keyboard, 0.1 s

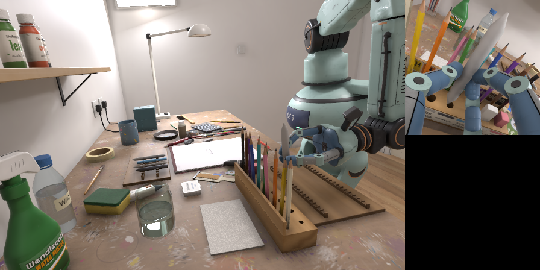R 166 201 447, -98 10 -19, -19 1 98, 8, tips 0 -21 150, 6 4 146, -6 4 146. Base. Camera 328, -2 30 95, 100 7 0

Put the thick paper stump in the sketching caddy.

> a5 f5 s4 j1 x8
